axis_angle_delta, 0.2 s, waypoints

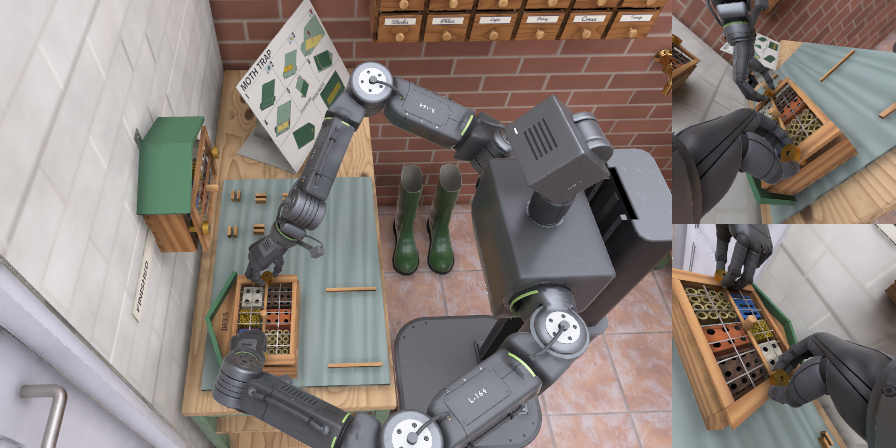R 578 -31 919, 3 1 -100, 91 42 3, 21, tips 13 23 105, 20 55 106, 5 59 106, -8 34 56, -18 33 50. L 590 154 918, 0 -4 -100, 0 100 -4, 18, tips 13 -24 104, 20 -55 105, 5 -53 105, -9 -36 47, -19 -36 42. Base. Camera 457 539 1953, -3 -56 -83, -100 4 1

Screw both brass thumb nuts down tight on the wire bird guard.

right position: 0.0 0.0 -0.1; rotation: 0.79 0.58 -0.20 0.3; gripper: 0.3; thumb: 0.2 2.0 -0.6; index: -0.2 -1.0 -0.3; middle: -0.1 -1.3 -0.4; ring: 0.0 0.0 -0.3; little: 0.1 0.0 -0.3
left position: 0.0 0.0 0.0; gripper: 0.3; thumb: 0.2 -1.6 -0.5; index: -0.2 1.0 -0.3; middle: 0.0 0.7 -0.3; ring: 0.0 0.0 0.0; little: 0.0 0.0 0.0
base: 0.0 0.0 0.0
